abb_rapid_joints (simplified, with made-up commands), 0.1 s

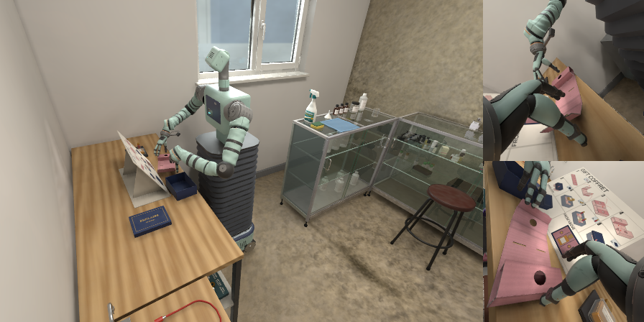R joints 0 54 -27 123 51 -47 21, 364 -215 54, 16 12 -98, 79 58 20, 77, tips 13 -7 104, 17 82 106, 3 85 105. L joints 31 31 -49 106 87 -67 -20, 345 -3 61, 2 -19 -98, 2 98 -19, 79, tips 13 7 104, 18 -82 106, 3 -86 105. Torso joints 350. Base. Camera 697 1247 864, -48 -71 -51, -84 54 5
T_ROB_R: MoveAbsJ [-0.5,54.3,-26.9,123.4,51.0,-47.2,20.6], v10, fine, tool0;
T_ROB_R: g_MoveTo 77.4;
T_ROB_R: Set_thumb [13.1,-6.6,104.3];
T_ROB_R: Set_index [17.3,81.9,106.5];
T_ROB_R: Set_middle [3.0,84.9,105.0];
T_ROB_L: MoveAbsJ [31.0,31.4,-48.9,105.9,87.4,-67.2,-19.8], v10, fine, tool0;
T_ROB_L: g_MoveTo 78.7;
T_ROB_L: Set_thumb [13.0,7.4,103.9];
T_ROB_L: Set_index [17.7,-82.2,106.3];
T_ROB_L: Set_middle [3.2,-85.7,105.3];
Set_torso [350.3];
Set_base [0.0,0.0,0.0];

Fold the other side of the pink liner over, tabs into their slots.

T_ROB_R: MoveAbsJ [-8.1,48.8,-21.9,127.6,40.7,-52.5,29.8], v400, fine, tool0;
T_ROB_R: g_MoveTo 58.3;
T_ROB_R: Set_thumb [13.1,6.4,104.3];
T_ROB_R: Set_index [17.4,75.7,105.6];
T_ROB_R: Set_middle [3.0,72.9,105.0];
T_ROB_L: MoveAbsJ [29.9,29.8,-48.2,104.2,86.2,-65.3,-23.5], v100, fine, tool0;
T_ROB_L: g_MoveTo 77.4;
T_ROB_L: Set_thumb [13.0,4.4,104.9];
T_ROB_L: Set_index [17.7,-83.2,105.3];
T_ROB_L: Set_middle [4.2,-85.7,105.3];
Set_base [0.1,0.0,0.0];
